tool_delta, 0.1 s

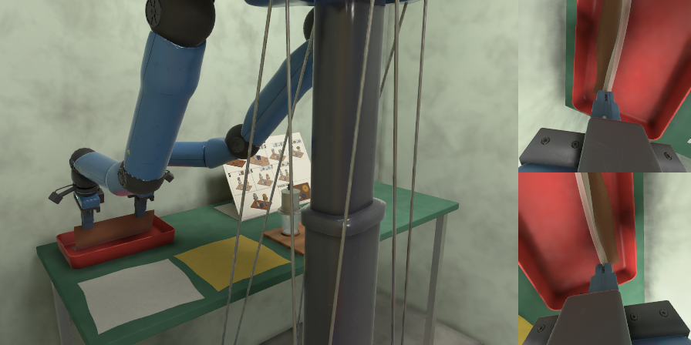R -394 464 1264, -19 94 28, -56 -34 75, 2. L -525 463 1165, -19 94 28, 56 34 -75, 2. Base. Camera 552, 0 26 97, 100 1 0

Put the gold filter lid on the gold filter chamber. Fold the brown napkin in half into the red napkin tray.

R500487506500500500498 L499514507500500500499 B500500500
